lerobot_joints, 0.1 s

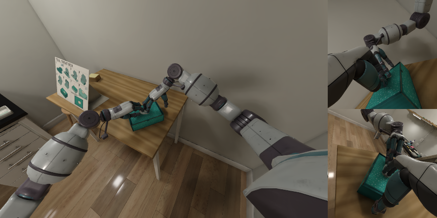R joints 65 42 -32 98 89 -86 -54, 682 -195 78, 1 7 -100, 1 100 7, 110, tips 21 -7 153, 30 123 155, 6 124 154. L joints 60 33 -45 104 103 -39 -66, 673 -79 95, 26 -65 -71, 1 74 -67, 4, tips 21 -41 153, 24 -76 155, 9 -55 93. Torso joints 447. Base. Head -24 46. Camera 204 -33 585, 64 -28 -72, -40 -91 0
{"right_j1.pos": 65.2, "right_j2.pos": 42.1, "right_j3.pos": -32.0, "right_j4.pos": 98.3, "right_j5.pos": 89.1, "right_j6.pos": -85.6, "right_j7.pos": -53.6, "right_grip.pos": 92, "right_thumb_x.pos": 21.0, "right_thumb_y.pos": -6.9, "right_thumb_z.pos": 153.1, "right_index_x.pos": 29.8, "right_index_y.pos": 123.0, "right_index_z.pos": 154.5, "right_middle_x.pos": 5.6, "right_middle_y.pos": 123.6, "right_middle_z.pos": 153.8, "left_j1.pos": 60.1, "left_j2.pos": 33.3, "left_j3.pos": -45.2, "left_j4.pos": 104.0, "left_j5.pos": 102.8, "left_j6.pos": -38.7, "left_j7.pos": -65.6, "left_grip.pos": 4, "left_thumb_x.pos": 21.1, "left_thumb_y.pos": -40.5, "left_thumb_z.pos": 153.0, "left_index_x.pos": 23.6, "left_index_y.pos": -75.8, "left_index_z.pos": 155.4, "left_middle_x.pos": 8.6, "left_middle_y.pos": -54.6, "left_middle_z.pos": 93.0, "t1.pos": 447.4, "forward.pos": 0.0, "left.pos": 0.0, "turn_left.pos": 0.0, "pan.pos": -23.9, "tilt.pos": 46.0}

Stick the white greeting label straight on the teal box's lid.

{"right_j1.pos": 65.8, "right_j2.pos": 41.8, "right_j3.pos": -33.2, "right_j4.pos": 97.8, "right_j5.pos": 87.7, "right_j6.pos": -86.4, "right_j7.pos": -53.0, "right_grip.pos": 92, "right_thumb_x.pos": 21.1, "right_thumb_y.pos": -6.6, "right_thumb_z.pos": 153.0, "right_index_x.pos": 29.7, "right_index_y.pos": 122.6, "right_index_z.pos": 154.5, "right_middle_x.pos": 5.6, "right_middle_y.pos": 124.1, "right_middle_z.pos": 154.9, "left_j1.pos": 60.1, "left_j2.pos": 33.4, "left_j3.pos": -44.9, "left_j4.pos": 103.8, "left_j5.pos": 103.1, "left_j6.pos": -39.0, "left_j7.pos": -65.9, "left_grip.pos": 3, "left_thumb_x.pos": 21.0, "left_thumb_y.pos": -40.9, "left_thumb_z.pos": 153.0, "left_index_x.pos": 23.8, "left_index_y.pos": -75.2, "left_index_z.pos": 154.8, "left_middle_x.pos": 8.6, "left_middle_y.pos": -54.4, "left_middle_z.pos": 92.4, "t1.pos": 447.0, "forward.pos": 0.0, "left.pos": 0.0, "turn_left.pos": 0.0, "pan.pos": -23.9, "tilt.pos": 46.0}
